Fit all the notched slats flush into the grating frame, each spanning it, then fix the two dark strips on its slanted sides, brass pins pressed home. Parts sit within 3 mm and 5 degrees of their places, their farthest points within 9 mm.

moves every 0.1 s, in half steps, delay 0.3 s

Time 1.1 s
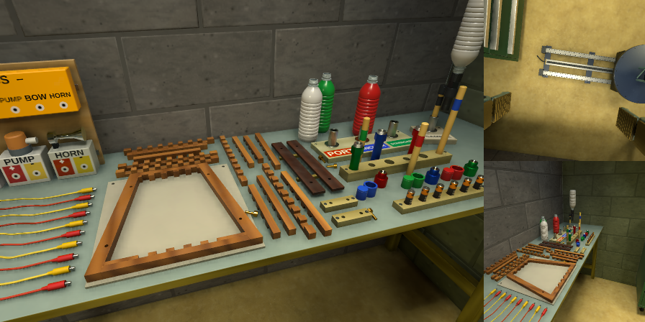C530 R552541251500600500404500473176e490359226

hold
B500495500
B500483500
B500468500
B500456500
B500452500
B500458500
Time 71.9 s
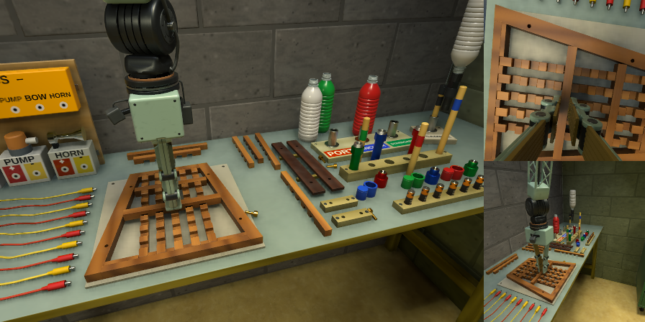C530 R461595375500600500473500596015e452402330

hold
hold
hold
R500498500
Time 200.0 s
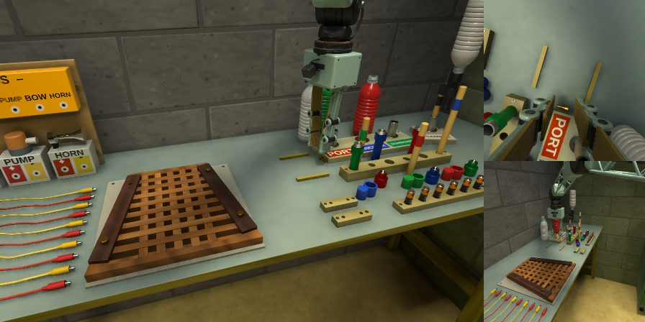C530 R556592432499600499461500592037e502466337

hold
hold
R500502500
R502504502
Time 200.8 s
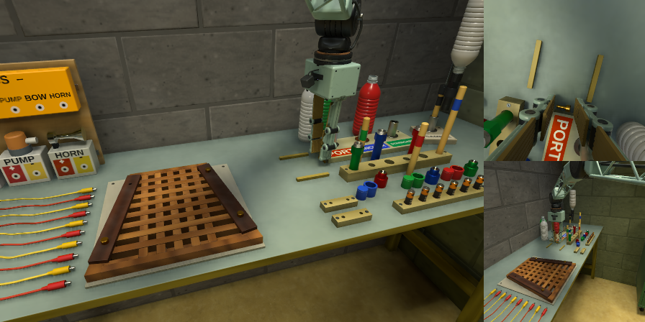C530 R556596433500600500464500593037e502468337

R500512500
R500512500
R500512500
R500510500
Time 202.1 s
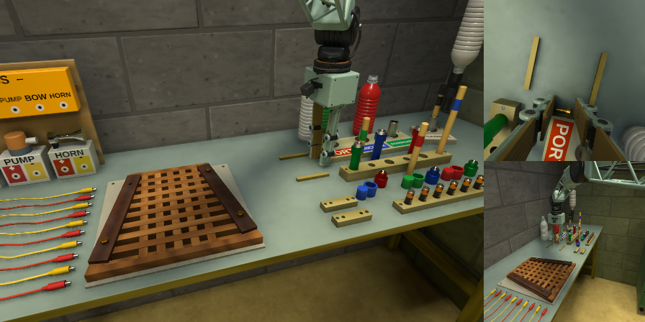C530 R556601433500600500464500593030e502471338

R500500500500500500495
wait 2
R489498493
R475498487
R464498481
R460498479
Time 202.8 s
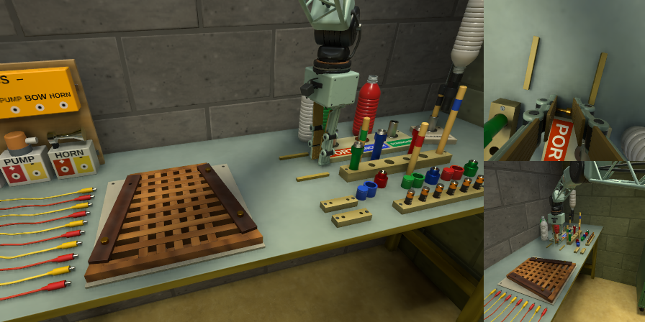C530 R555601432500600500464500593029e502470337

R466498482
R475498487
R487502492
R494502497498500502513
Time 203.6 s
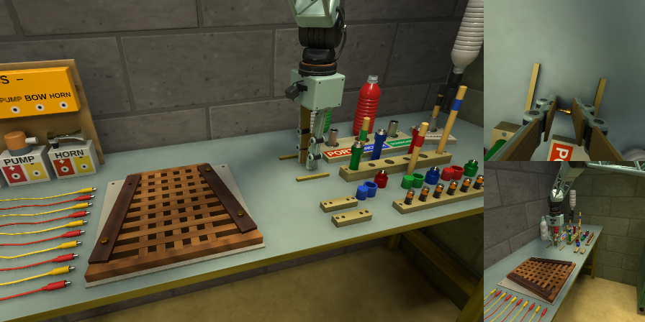C530 R546601428501600500464500593029e498457337

hold
R502500500502496500500
R504498499500484500500
R504496499500470500500
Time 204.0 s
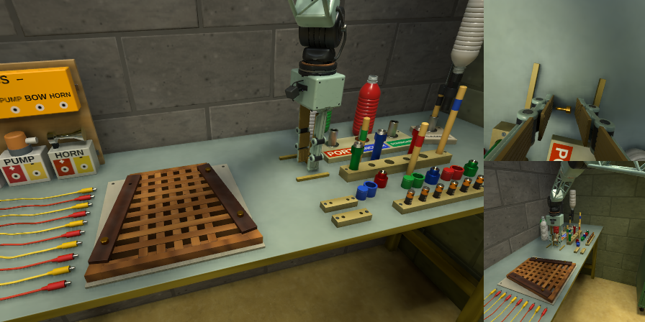C530 R546601428500600500464500593042e498457337

R504498499500462500500
R506500499500462500500
R506500501500462500500
R504500502500462500500
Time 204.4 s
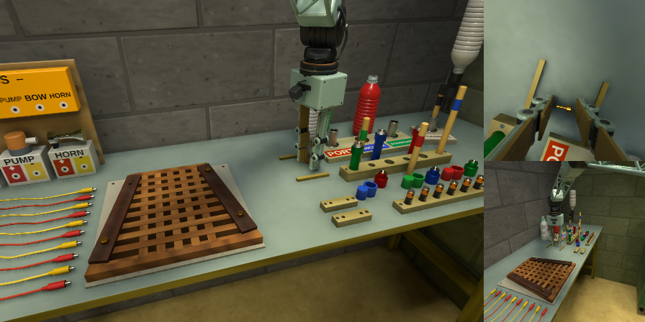C530 R547600427500600500447500585042e498457337

R504500502500462500500
R504502502500462500500
R504502502500462500500
R504500502500462500500
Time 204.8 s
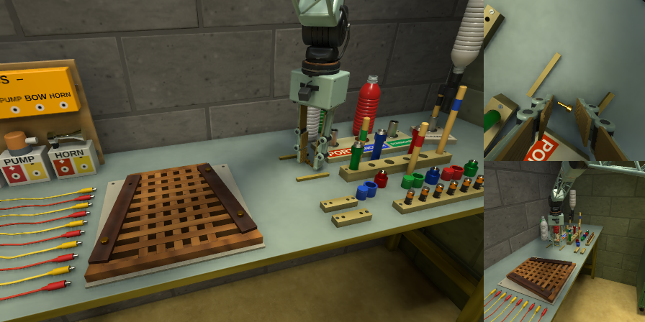C530 R548600428500600500428500569042e499457337

R503500504500462500500
R503500504500462500500
R501500504500462500500
R499500504500464500500
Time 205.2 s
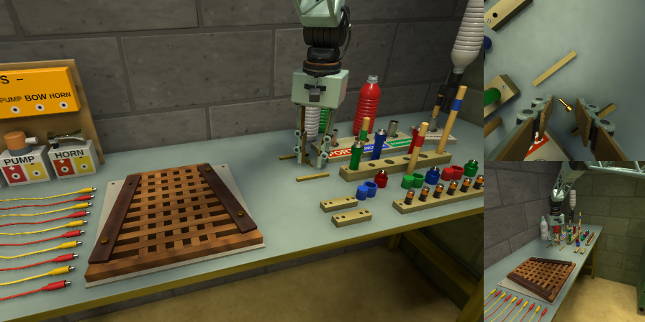C530 R549600428500600500410500543042e499459337

R499500506500464500500
R499500506500462498500
R499498506500462498500
R498498504500462500500
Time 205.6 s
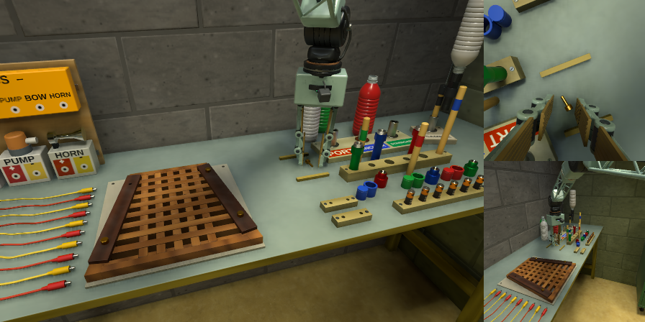C530 R549601429500600500401500516042e499461337

R498500504500462500500
R498502504500462500483
R496500503500462500500
R496500503500466500500
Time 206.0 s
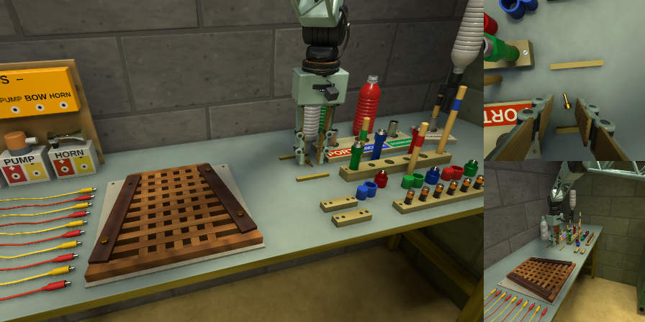C530 R548600430500600500401500488042e499461338

R496500501500478500500
hold
R500500500
hold
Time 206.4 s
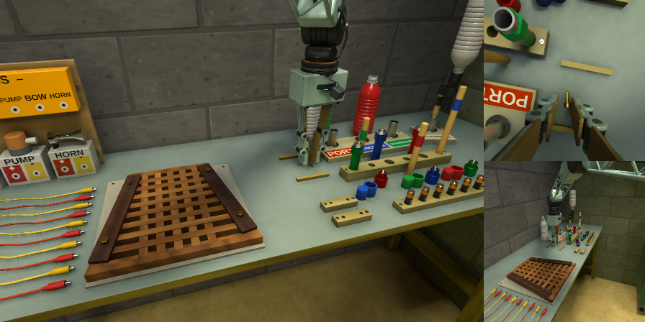C530 R548600431500600500406500465025e498462338

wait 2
R498502500500494500500
R496502499500490500475
R496502499500492500500
hold
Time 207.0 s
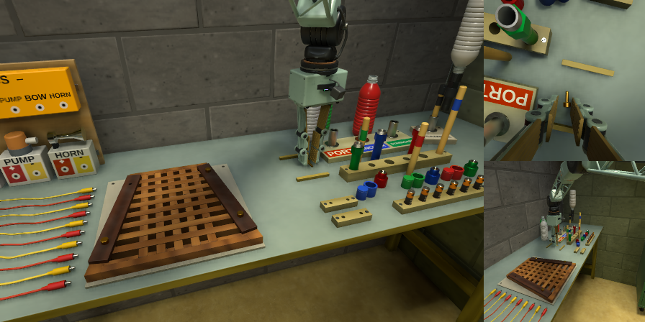C530 R548600431500600500407500464025e498462338

hold
hold
hold
hold
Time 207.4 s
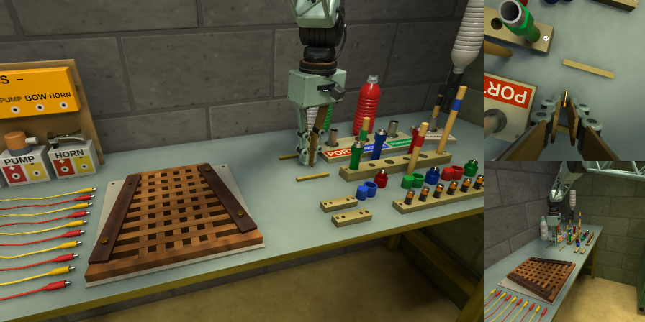C530 R547601431500600500409500459013e498461338

hold
R498478500
R490456499500502500500
R460442499
R425450501500504500500
R399470499498506500500
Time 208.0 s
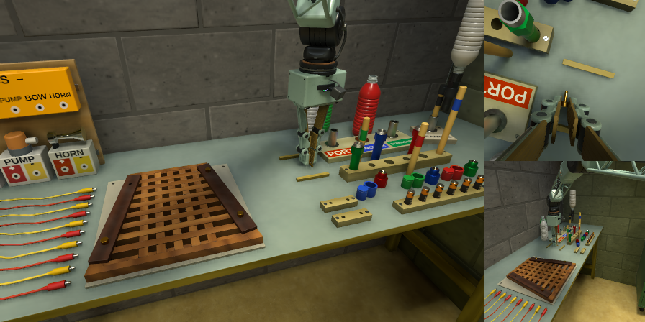C530 R547598431500600500408501460013e497457338

R389486498
R385500499496504501500
R383500499498504504500
R385498499498506504500
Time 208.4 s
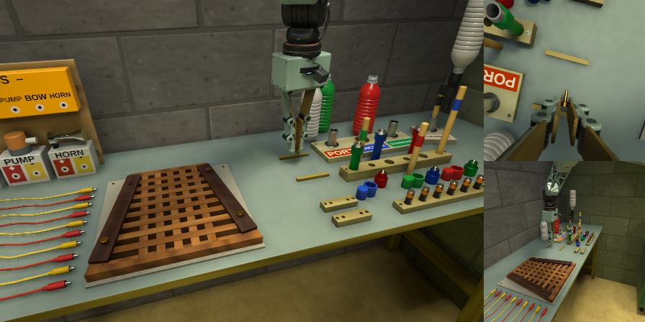C530 R530589431501600502407502463013e486441338

R385502499
R385500501498504502500
R385500499500504502500
R387500500500506502500
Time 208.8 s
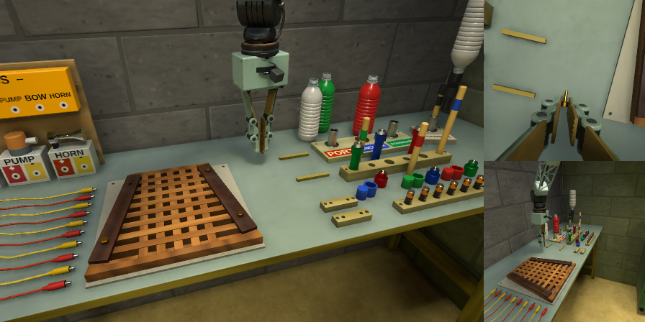C530 R506590430501600501406501466013e472433341

R389502498
R403518500498504504500
R423534500
R458540501499502504500
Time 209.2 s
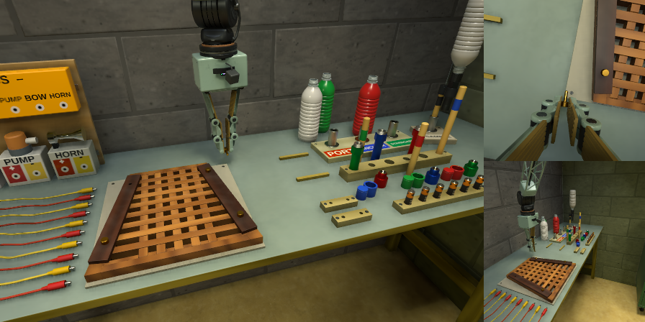C530 R482590430502600501405502469013e457428343

R486536498
R503518494502502502500
R505504491
R503492490
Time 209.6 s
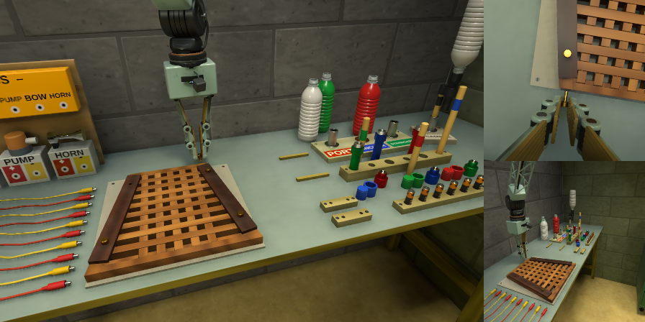C530 R468596430501600500404501471013e451432346

R503486490
R504480486
R504480482
R505486480
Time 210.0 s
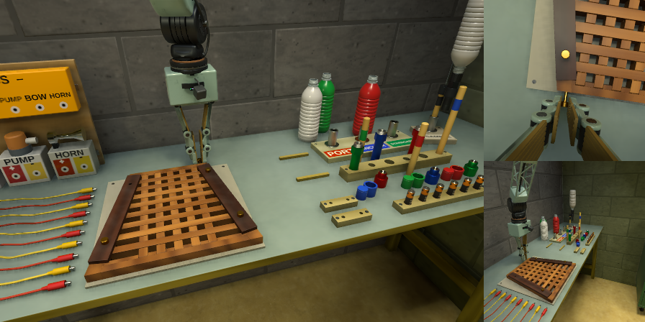C530 R468597429500600502404500472013e453430345

R505490480
R504494482
R504498484
hold
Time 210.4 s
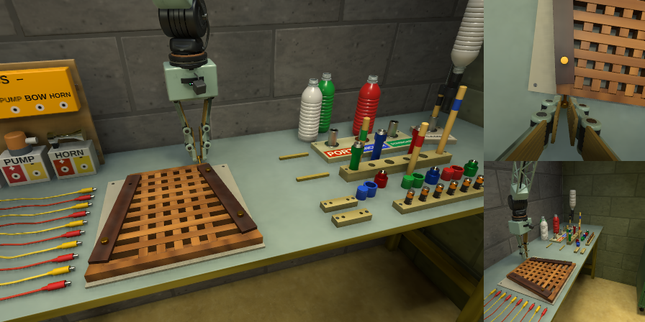C530 R469593426500600502404500472013e453425343

R501500496
R500496500
R500488502
R498472502
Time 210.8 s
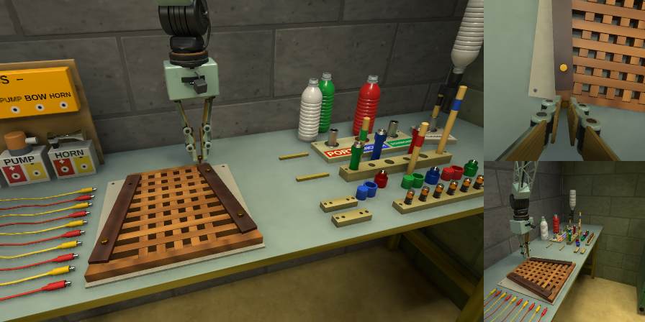C530 R470593424500600501404500472013e453424342

R489458495
R463454475
R435462455
R417480441
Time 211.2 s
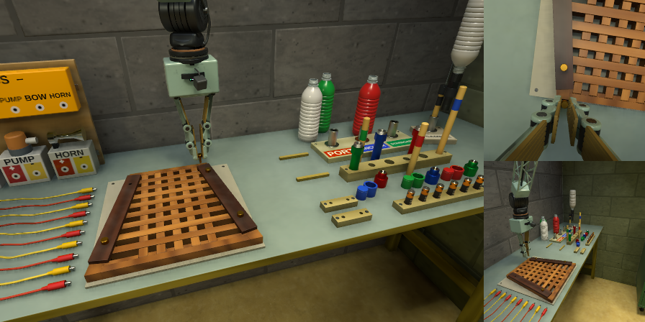C530 R470589424500600500404500472013e452420341

R411492436
R411500436
R411500436
R415502439
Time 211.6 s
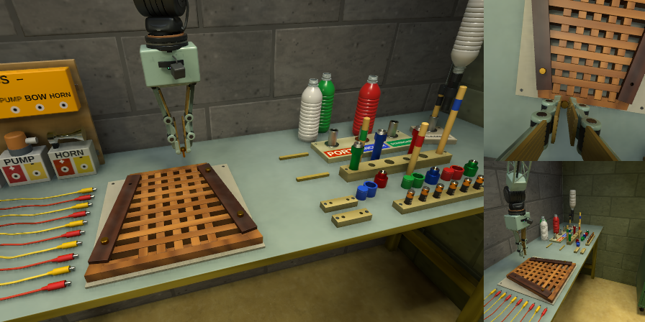C530 R456582414501600502404501472013e442408335

R421506443
R441516458
R465526475
R483526490
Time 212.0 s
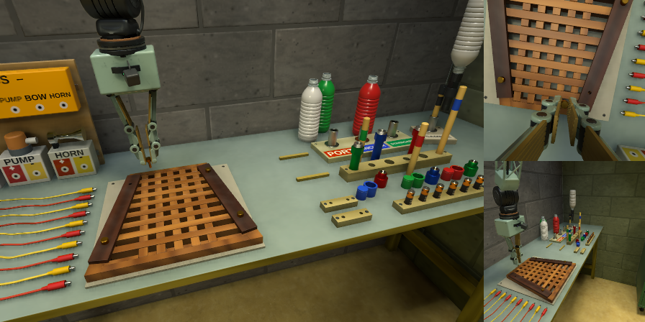C530 R437583401501600502404502472013e431401332

R494518497
hold
hold
hold
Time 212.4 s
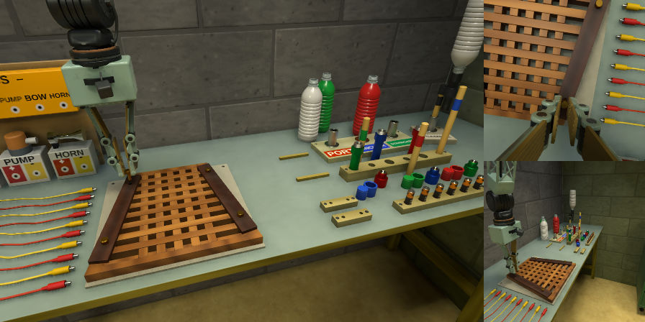C530 R430587396501600500404501472013e428403334

hold
R500506502
R500508502
R500512502
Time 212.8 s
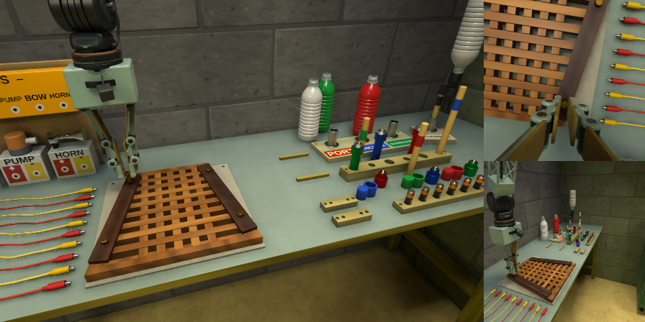C530 R430588396500600500404500472013e428403334

R500510500
R502510500
R502514500
R500514500
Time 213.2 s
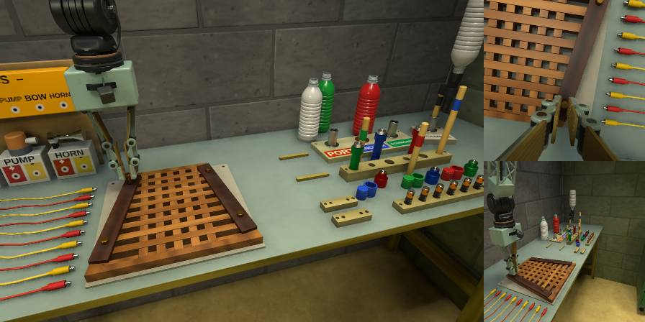C530 R430589396500600500404500472013e428404335

R500512500
hold
hold
hold
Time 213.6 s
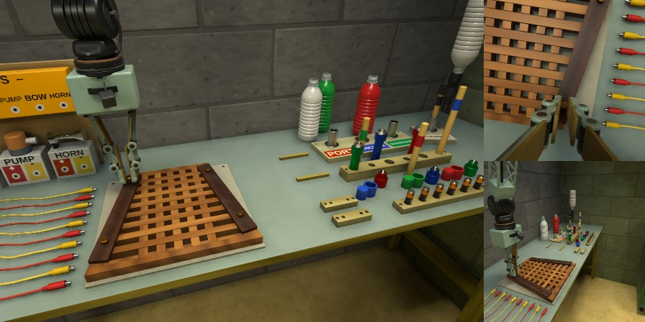C530 R430591396500600500404500472013e428406335

R500502502500500500510
R502502502500500500505
hold
hold
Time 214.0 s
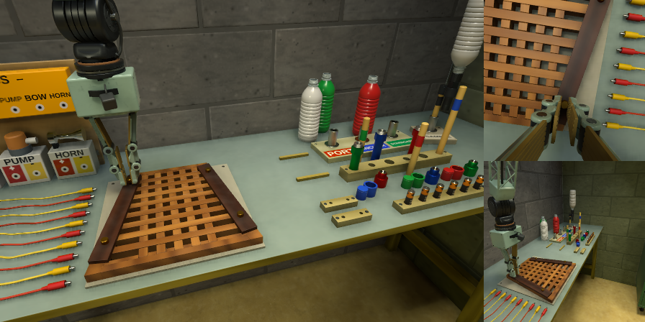C530 R430592396500600500404500472013e429406336

hold
hold
R498498500
R498484500
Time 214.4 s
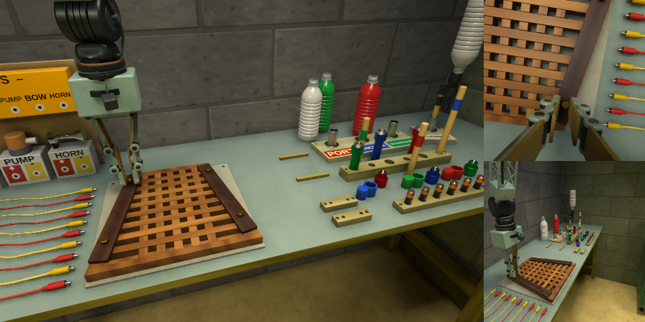C530 R431592397500600500404500472018e429406336

R502472500
R514476500
R524492501
R518506500
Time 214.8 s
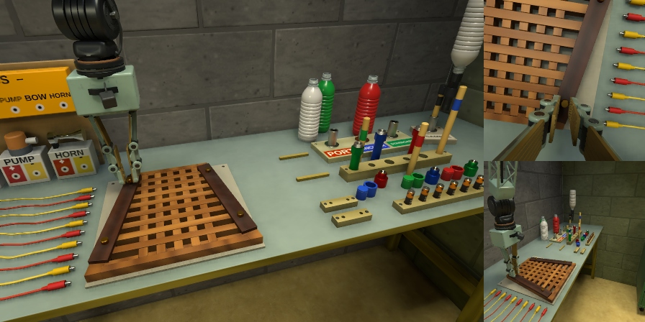C530 R431589396500600500404500472018e429404335

R506512501
R500514500
R502514500
R502516500
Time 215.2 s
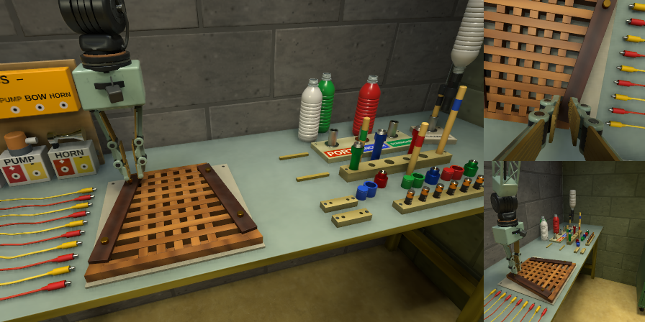C530 R434589397499600500404499472018e431404335

R500520500500500498500
R500524498
R500526498
R502524500
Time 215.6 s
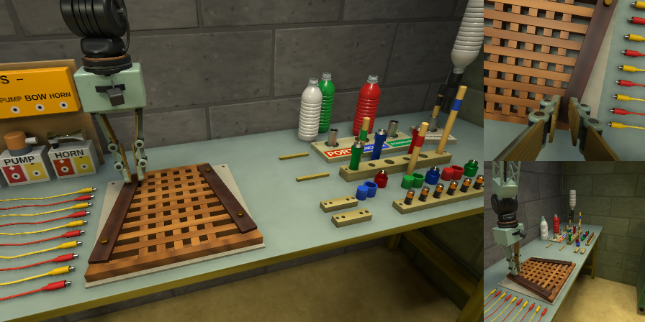C530 R434590397499600500404499472018e431405335

hold
hold
R502498500
R502476500500500498540
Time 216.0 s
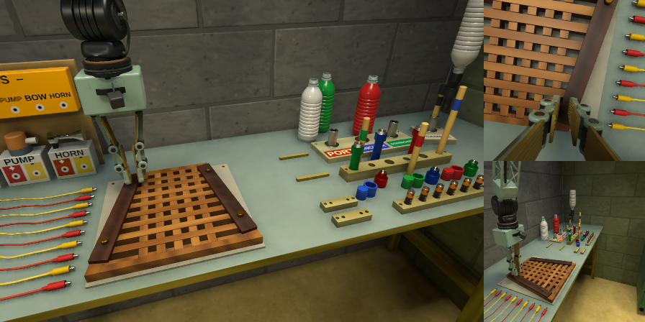C530 R434591397499600500404499472018e431406336

R500440498500500498540
R500410498500500498540
R500404500500500500532
R500416502
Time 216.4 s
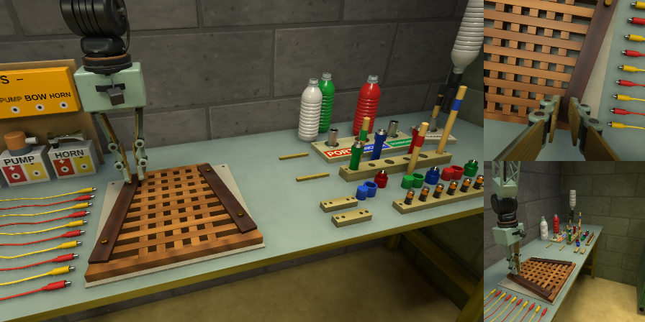C530 R434588397500600500404500472022e431405335

R500440502
R500462500
R500482502
R500494500
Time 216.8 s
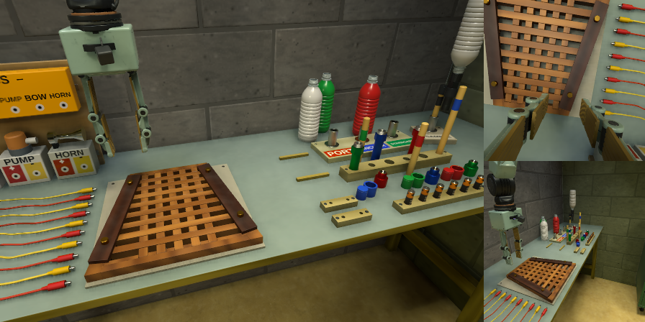C530 R434568396500600501404500472060e430390325

hold
hold
hold
hold
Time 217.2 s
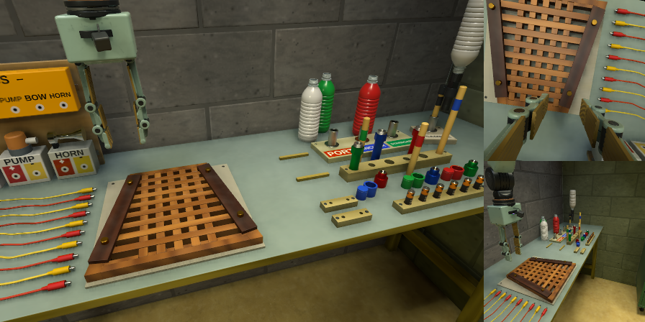C530 R434566397500600500404500472060e430389324

hold
hold
hold
hold
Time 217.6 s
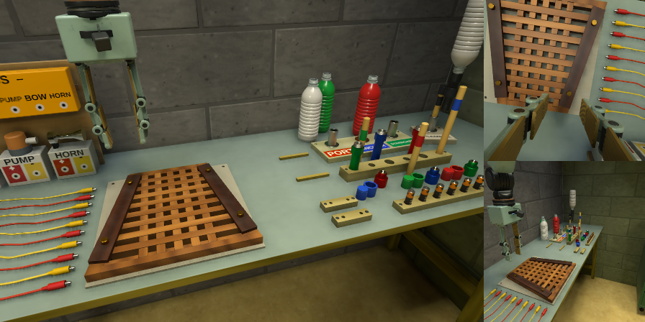C530 R434566397500600500404500472060e430389324

hold
hold
hold
hold
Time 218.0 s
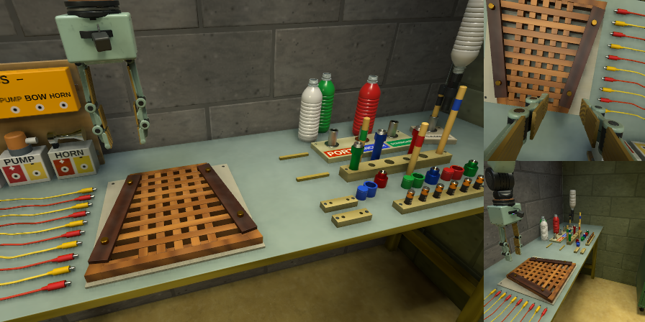C530 R434566397500600500404500472060e430389324

done
